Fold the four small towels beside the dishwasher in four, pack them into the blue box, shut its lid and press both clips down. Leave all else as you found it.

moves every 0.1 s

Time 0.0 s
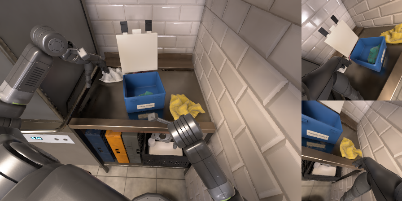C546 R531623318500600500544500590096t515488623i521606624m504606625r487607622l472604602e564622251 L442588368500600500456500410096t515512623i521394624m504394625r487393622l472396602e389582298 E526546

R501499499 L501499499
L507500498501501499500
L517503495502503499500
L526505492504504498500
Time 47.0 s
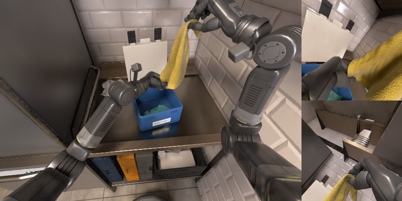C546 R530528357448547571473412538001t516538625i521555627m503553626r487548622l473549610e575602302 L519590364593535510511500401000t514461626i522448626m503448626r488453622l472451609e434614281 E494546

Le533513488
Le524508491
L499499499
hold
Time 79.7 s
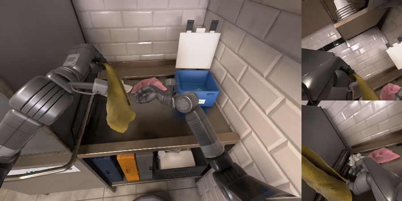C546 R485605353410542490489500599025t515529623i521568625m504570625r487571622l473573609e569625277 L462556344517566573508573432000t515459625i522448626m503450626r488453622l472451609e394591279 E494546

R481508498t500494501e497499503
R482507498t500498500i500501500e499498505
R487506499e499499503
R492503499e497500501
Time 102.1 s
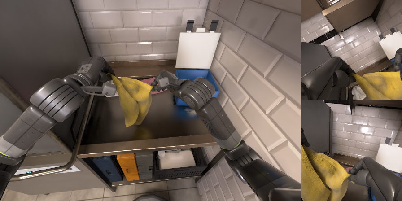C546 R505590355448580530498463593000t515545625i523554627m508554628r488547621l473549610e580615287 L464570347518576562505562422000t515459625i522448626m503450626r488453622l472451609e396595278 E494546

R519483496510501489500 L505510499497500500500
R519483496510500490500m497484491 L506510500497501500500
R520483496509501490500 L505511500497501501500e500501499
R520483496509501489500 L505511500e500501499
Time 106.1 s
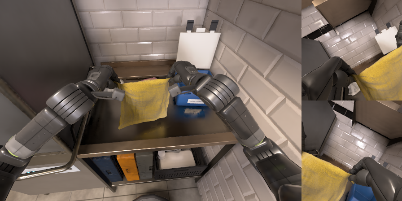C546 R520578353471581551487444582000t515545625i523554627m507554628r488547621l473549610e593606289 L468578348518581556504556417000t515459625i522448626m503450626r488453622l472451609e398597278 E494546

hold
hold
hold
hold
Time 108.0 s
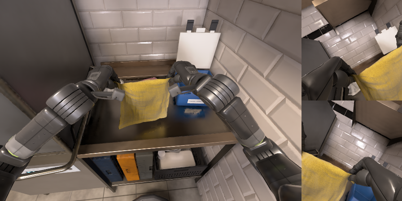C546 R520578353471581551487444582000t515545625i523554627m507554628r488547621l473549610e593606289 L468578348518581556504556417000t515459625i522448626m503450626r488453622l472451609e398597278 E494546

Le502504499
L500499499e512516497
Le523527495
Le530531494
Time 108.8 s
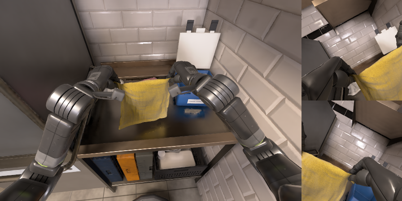C546 R520579353471581551487444582000t515545625i523554627m507554628r488547621l473549610e593607289 L468579348518581556504556417000t515459625i522448626m503450626r488453622l472451609e419615274 E494546

L499499499e530515495
Le513506497
hold
hold
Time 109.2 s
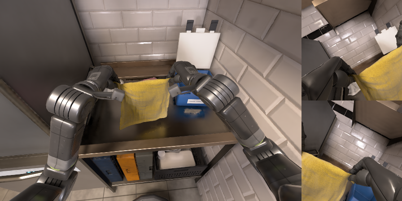C546 R520579353471581551487444582000t515545625i523554627m507554628r488547621l473549610e593607289 L468579348518581556504556417000t515459625i522448626m503450626r488453622l472451609e427619273 E494546

hold
hold
hold
hold
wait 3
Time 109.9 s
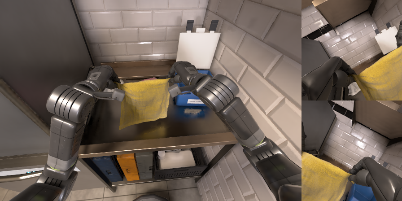C546 R520579353471581551487444582000t515545625i523554627m507554628r488547621l473549610e593607289 L468579348518581556504556417000t515459625i522448626m503450626r488453622l472451609e427619273 E494546

hold
Re490509498
Re479517496
R499499499e475519494
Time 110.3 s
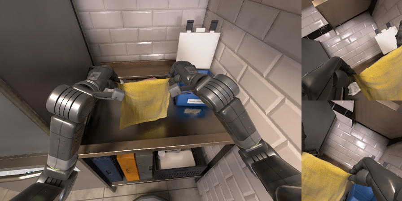C546 R520578353470581551487444582000t515545625i523554627m507554628r488547621l473549610e588610288 L468578348518581556504556417000t515459625i522448626m503450626r488453622l472451609e427619273 E494546

Re481514495
hold
hold
hold
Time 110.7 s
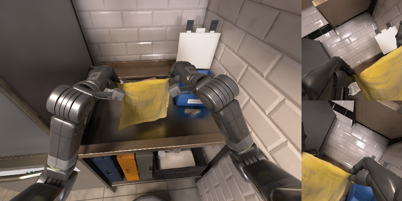C546 R520579354471581551487444582000t515545625i523554627m507554628r488547621l473549610e583614287 L468579348518581556504556417000t515459625i522448626m503450626r488453622l472451609e427619273 E494546

hold
hold
hold
hold
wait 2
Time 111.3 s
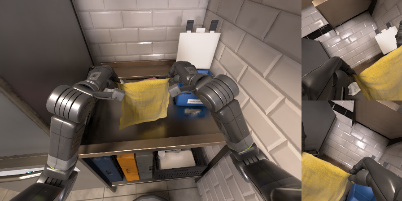C546 R520579354471581551487444582000t515545625i523554627m507554628r488547621l473549610e583614287 L468579348518581556504556417000t515459625i522448626m503450626r488453622l472451609e427619273 E494546

R502503495499500499500 L501504496499500501500e491498500
R503508492497500498500 L502509492496500502500e485496500
R503513490495501497500 L502513490494499502500e491498500
R504516490494501496500 L503515490493499502500
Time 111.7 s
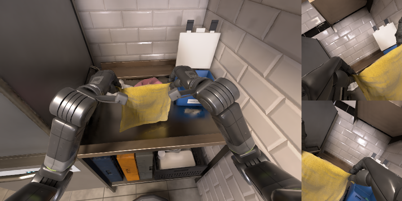C546 R521583350474584547486449585000t515545625i523554627m507554628r488547621l473549610e585614286 L469583345516585551504551414000t515459625i522448626m503450626r488453622l472451609e423618273 E494546

R504518495494501497500 L503518494493499502500
R503517500494500497500 L502517500494500502500
R501517506495500498500 L500517507495500501500
R499517512496500499500 L498518512496500500500
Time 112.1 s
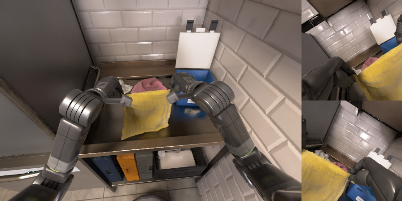C546 R522591351477589540485456589000t515545625i523554627m507554628r488547621l473549610e585615284 L470591346514589544503544410000t515459625i522448626m503450626r488453622l472451609e424619271 E494546

R498517515496500499500 L497517514497501500500
R498516516497499499500 L497517516497501501500
R498515517498499499500 L497517517497500501500
R499516517498500499500 L498516517497500500500
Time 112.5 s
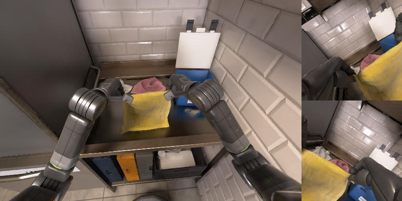C546 R522599358478591535483461590000t515545625i523554627m507554628r488547621l473549610e585616283 L469599353514591539502539408000t515459625i522448626m503450626r488453622l472451609e424620270 E494546

R499516517498500500500 L497516517
R498515517498500500500 L497515517499500500500
R498514517498499500500 L497515517498500500500
R498514518 L497515517498501500500
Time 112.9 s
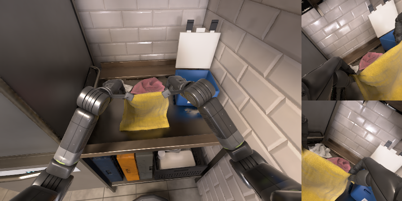C546 R521606366478592532482464592000t515545625i523554627m507554628r488547621l473549610e583616284 L468606360514592536502536407000t515459625i522448626m503450626r488453622l472451609e424620271 E494546

R499515518499500499500 L497516517498501500500
R499515517498500499500 L497515517498500500500
R498515517498500500500 L497515517t505461479
R498514517498500500500 L497515517499500500500
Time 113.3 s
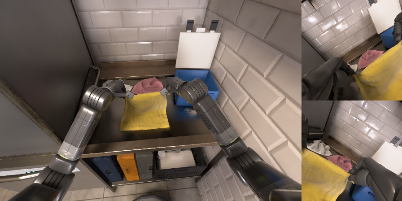C546 R520614373479593529482467593000t515545625i523554627m507554628r488547621l473549610e581616286 L467614368514593533501533406000t515459625i522448626m503450626r488453622l472451609e425619272 E494546

R498514517 L497515517498500500500
R499514517499500499500 L497514517498500500500
R499515518498500499500 L497515517498500500500
R498514518 L497514518e500493509
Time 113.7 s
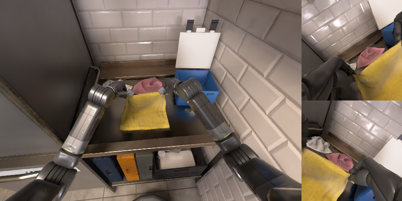C546 R519621381480594526481470594000t515545625i523554627m507554628r488547621l473549610e578615288 L467621375515594530501530405000t515459625i522448626m503450626r488453622l472451609e426618274 E494546

R498513518499499500500 L497514519499501501500e495490511
R498513518499499500500 L497514518498501501500e493488512
R498513519498500500500 L497513518e497489512
R498512519 L497512519499500500500e502491511
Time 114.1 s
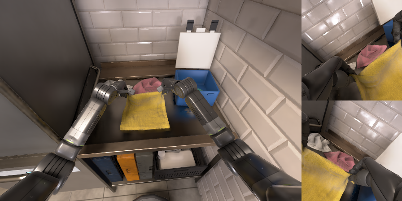C546 R518628389480595523481473594000t515545625i523554627m507554628r488547621l473549610e575613292 L466628383514595528500528404000t515459625i522448626m503450626r488453622l472451609e424613279 E494546

R499512519499500499500 L498513519498500500500e501489513
R499512518499500499500 L498512517e498487513
R499509514499500500500 L497510513499500500500e499489510
R499505508 L497506509
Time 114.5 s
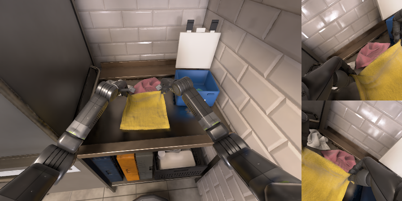C546 R518633396481596521480475595000t515545625i523554627m507554628r488547621l473549610e571610295 L465633390514596525500525403000t515459625i522448626m503450626r488453622l472451609e425609284 E494546

R500501504
L499499500
hold
hold
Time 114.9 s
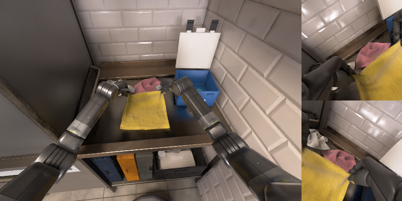C546 R518633397481596522480474595000t515545625i523554627m507554628r488547621l473549610e570610296 L465633391514596525500526403000t515459625i522448626m503450626r488453622l472451609e425608285 E494546

R501496494501499500500 L499497496501499500500
R501493489503498501500 L499494491503499500500
R502490483504497501500 L499492487504500500500
R503488479505497501500 L500491484505500500500
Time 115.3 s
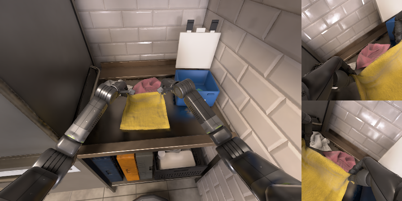C546 R518631391479594525478470593000t515545625i523554627m507554628r488547621l473549610e573612293 L465631387514594530500530405000t515459625i522448626m503450626r488453622l472451609e423611281 E494546

R503489478505497502500 L500493482505499500500
R503491478505498502500 L499494482505499500500
R503493478505499502500 L499496482505499500500
R503494477505500502500 L499498481505499500500
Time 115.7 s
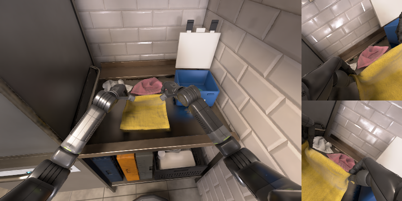C546 R519628383476592532477463590000t515545625i523554627m507554628r488547621l473549610e579617285 L465629380514592537502537407000t515459625i522448626m503450626r488453622l472451609e421616275 E494546

R503496476505501501500 L499499480506499500500
R503497476506501501500 L499500480506499500500
R503499477506501502500 L499501480505499500500
R503502478505500502500 L499503481505499500500
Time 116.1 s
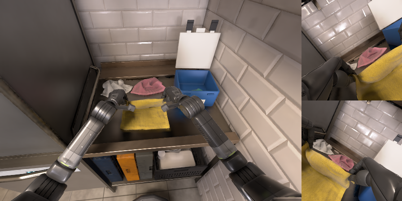C546 R519627373474588539479455587000t515545625i523554627m507554628r488547621l473549610e582622275 L466629372514588545503545411000t515459625i522448626m503450626r488453622l472451609e420621266 E494546

R504505478504500502500 L499506481505499500500
R504507479504501502500 L499507481505499500500
R503509478505501501500 L499508481504499500500e496508478
R503509479505501501500 L498509482504499500500
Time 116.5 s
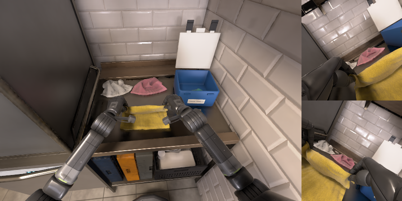C546 R520631364473585545480449584000t515545625i523554627m507554628r488547621l473549610e584626264 L466633364514585551504551414000t515459625i522448626m503450626r488453622l472451609e419625256 E494546

R503510480504500501500 L498510483504500500500
R503512481503500501500 L498511483504500501500
R503514483503501501500 L499513485503499501500
R502515484 L499515486
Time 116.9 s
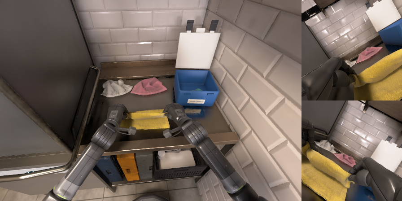C546 R521637356472583549482445582000t515545625i523554627m507554628r488547621l473549610e584629252 L467638358514582555505555417000t515459625i522448626m503450626r488453622l472451609e420629247 E494546

R502516485502500501500 L498515486501499500500
R502515486 L498514487502499500500
R502512489501500500500 L498512490
R502507493501500500500 L498508494
